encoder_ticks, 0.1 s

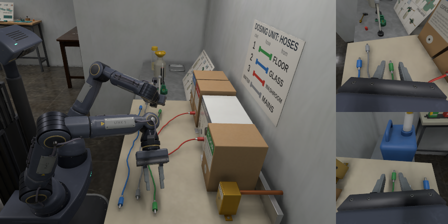R joints -20 28 -1 78 -66 94 105, 525 -294 926, 14 -74 -65, -98 -19 0, 37. L joints 5 28 34 82 -81 99 104, 534 304 925, 24 72 -65, 95 -31 1, 37. Torso joints 271. Base. Camera 528 -839 1537, 5 86 -50, 100 -3 4
1818,2368,2040,2938,1291,3116,3245,37,2099,2371,2436,2979,1126,3169,3235,37,271,0,0,2048

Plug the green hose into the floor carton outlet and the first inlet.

1833,2367,2033,2955,1290,3092,3253,37,2104,2380,2430,2989,1125,3159,3251,37,271,0,0,2048
